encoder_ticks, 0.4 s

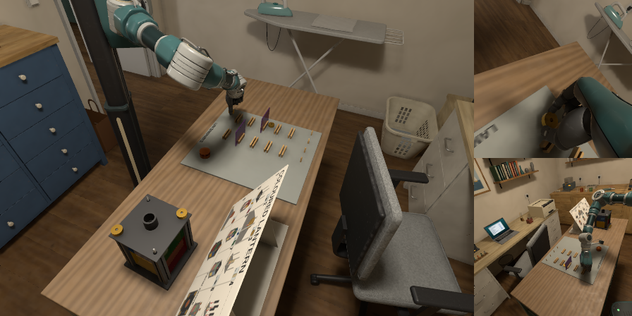R joints 81 57 -119 110 102 -26 -47, 408 -115 56, 0 0 -100, 13 99 0, 11, tips 15 28 124, 16 63 126, 6 44 68, -9 36 63, -20 39 54. Torso joints 819. Base. Camera 289 -1145 769, 10 71 -70, 99 -13 2
2969,2695,691,3298,3207,1748,1511,11,15,28,124,16,63,126,6,44,68,-9,36,63,-20,39,54,819,0,0,2048

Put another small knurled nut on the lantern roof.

3013,2946,681,3427,3149,1714,1554,0,16,40,121,16,52,122,6,44,68,-10,36,63,-20,39,54,819,0,0,2048
